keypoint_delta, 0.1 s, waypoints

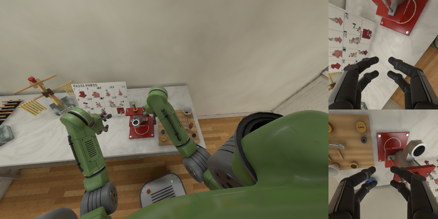R -74 558 387, -19 92 35, -98 -16 -11, 32, tips 19 -24 147, 18 24 146, -18 24 146, -18 -24 146. L -367 578 315, -17 89 42, 39 45 -80, 21, tips 18 19 147, 18 -18 146, -18 -18 146, -18 18 146. Base. Camera 839, 0 81 59, 100 0 0

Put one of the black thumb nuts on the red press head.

R515527497506501498497500497i500500500m500500500r500500500 L500499500499499502502503495t500500500i500499499m500500499r500500499 B501500499
